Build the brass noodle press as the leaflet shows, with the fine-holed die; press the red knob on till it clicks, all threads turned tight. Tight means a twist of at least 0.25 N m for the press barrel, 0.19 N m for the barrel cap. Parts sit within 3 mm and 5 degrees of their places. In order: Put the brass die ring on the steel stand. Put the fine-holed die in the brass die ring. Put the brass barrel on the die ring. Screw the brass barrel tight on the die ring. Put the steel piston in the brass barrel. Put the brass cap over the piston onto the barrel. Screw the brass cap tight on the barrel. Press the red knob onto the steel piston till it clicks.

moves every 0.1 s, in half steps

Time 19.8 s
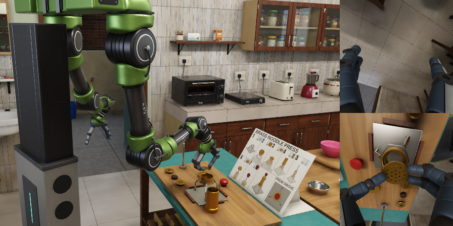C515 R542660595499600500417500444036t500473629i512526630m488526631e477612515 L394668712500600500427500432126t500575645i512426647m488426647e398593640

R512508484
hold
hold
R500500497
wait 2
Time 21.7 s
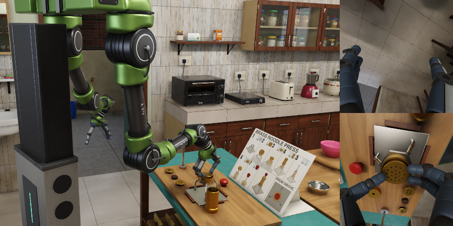C515 R544667593504600503418505443037t500473630i512527632m488527632e475612512 L394669712500600500427500432126t500575645i512426647m488426647e398593640

Rt500472518i500528517m500528517
Rt500459514i500536514m500537514
Rt500466506i500536508m500538508
hold
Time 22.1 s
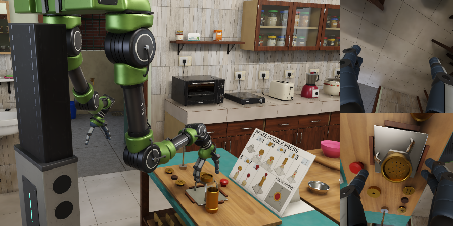C515 R543666593503600503418504443108t500434647i512562648m488557649e475612512 L394669712500600500427500432126t500575645i512426647m488426647e398593640

Rt500492498i500508499
Rt500495499i500506499m500508498
Rt500497499i500505499
R500490497t500508500i500492500m500493499
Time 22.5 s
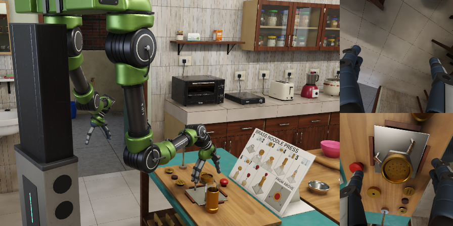C515 R544667593504600503418505443126t500426646i512573647m488573647e475612512 L394669712500600500427500432126t500575645i512426647m488426647e398593640

R500480497t500512500i500488500m500489500
R502468487500502500500t500511500i500489500m500489500
R503462470499508502500t500510499i500490499m500490499
R505468434499514502500t500511499i500490499m500490499
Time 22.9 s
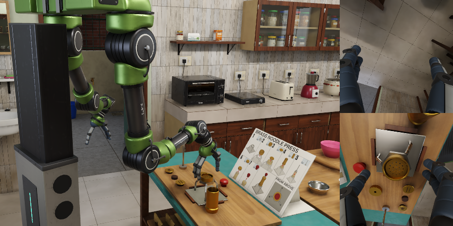C515 R544662591504600503417505445099t500441646i512557647m488557647e474612511 L394669712500600500427500432126t500575645i512426647m488426647e398593640

R506480388498522503500t500511500i500489500m500489500
R510492363496524505500t500512500i500489500m500489500
R509502364496524505500t500504500i500497500m500496500
R508506389498520503500t500502500i500498500m500498500
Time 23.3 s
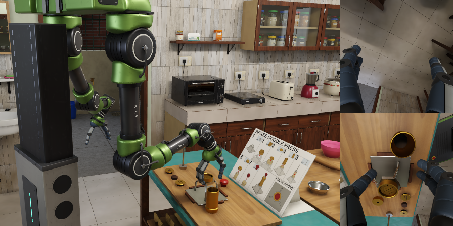C515 R545661569501600501410502457078t500452646i512547647m488547647e468613502 L394668712500600500427500432126t500575645i512426647m488426647e398593640

R507508420498516503500t500503500i500498500m500498500
R504504451499512502500t500508500i500493500m500494500
Rt500502500i500498500m500498500
R500500490t500507500i500494500m500494500
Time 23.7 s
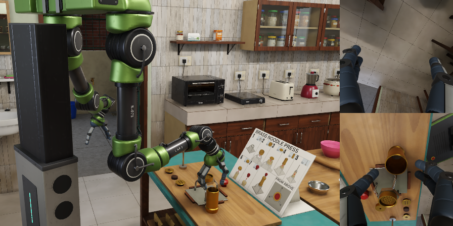C515 R546661561500600500407501463070t500456646i512543647m488544647e464613499 L394669712500600500427500432126t500575645i512426647m488426647e398593640

Rt500498500i500501500m500501500
Rt500498500m500501500
hold
R500502497t500505500i500495500m500495500
R502514497t500505500i500495500m500495500
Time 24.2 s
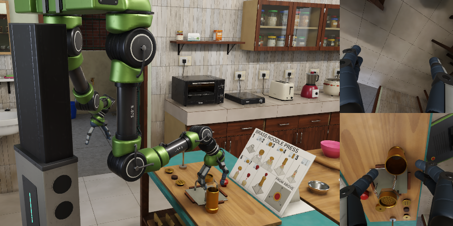C515 R546661561500600500407501463069t500456646i512543647m488543647e464613499 L394668712500600500427500432126t500575645i512426647m488426647e398593640

R502530497499500502500t500505500i500495500m500495500
R502544497t500505500i500495500m500495500
R501552496t500505500i500495500m500495500
R500552497t500505500i500495500m500495500
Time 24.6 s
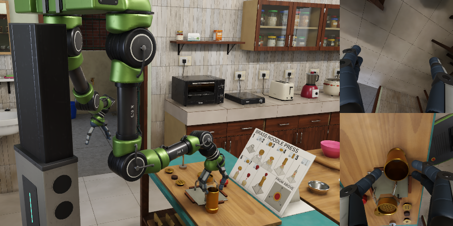C515 R546668561500600499407499463056t500463646i512536647m488536647e464613499 L394669712500600500427500432126t500575645i512426647m488426647e398593640

R500550497t500505500i500495500m500495500
R500540497t500505500i500495500m500495500
R500530497t500505500i500495500m500495500
R500518497t500501500i500495500m500495500
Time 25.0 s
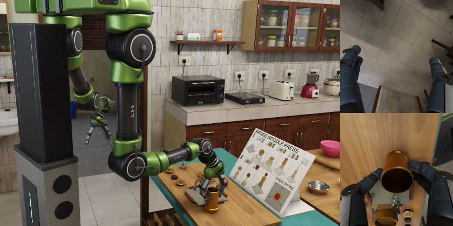C515 R546675561500600500407500463046t500468646i512531647m488531647e464613499 L394668712500600500427500432126t500575645i512426647m488426647e398593640

Rt500501500i500499500m500499500
Rt500506498i500496499m500496499
Rt500512497i500493498m500493498
Rt500515496i500490498m500490498
hold
